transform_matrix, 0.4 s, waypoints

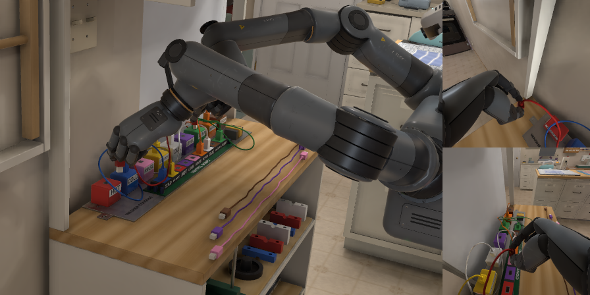R 599 45 144, 57 0 -82, -12 -99 -8, 2, tips 14 33 123, 24 57 125, 6 45 63, -14 43 56. L 577 393 155, 49 -24 -84, -26 -96 13, 3, tips 16 -31 124, 24 -57 125, 6 -45 63, -14 -43 57. Base. Camera -56 1365 607, 38 -86 -34, -90 -43 8
right matrix: 0.814 -0.119 0.569 0.599 -0.145 -0.989 0.000 0.045 0.563 -0.082 -0.823 0.144; gripper: 0.002; thumb: 0.014 0.033 0.123; index: 0.024 0.057 0.125; middle: 0.006 0.045 0.063; ring: -0.014 0.043 0.056
left matrix: 0.833 -0.256 0.490 0.577 -0.152 -0.958 -0.242 0.393 0.532 0.127 -0.837 0.155; gripper: 0.003; thumb: 0.016 -0.031 0.124; index: 0.024 -0.057 0.125; middle: 0.006 -0.045 0.063; ring: -0.014 -0.043 0.057
base: 0.000 0.000 0.000

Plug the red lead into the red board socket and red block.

right matrix: 0.740 -0.192 0.644 0.585 -0.277 -0.960 0.032 0.096 0.612 -0.203 -0.764 0.082; gripper: 0.000; thumb: 0.020 0.049 0.117; index: 0.023 0.040 0.117; middle: 0.006 0.045 0.064; ring: -0.013 0.042 0.057
left matrix: 0.799 -0.206 0.565 0.572 -0.038 -0.955 -0.293 0.397 0.600 0.213 -0.771 0.147; gripper: 0.000; thumb: 0.019 -0.041 0.121; index: 0.023 -0.047 0.121; middle: 0.006 -0.045 0.064; ring: -0.013 -0.043 0.056
base: 0.000 0.000 0.001
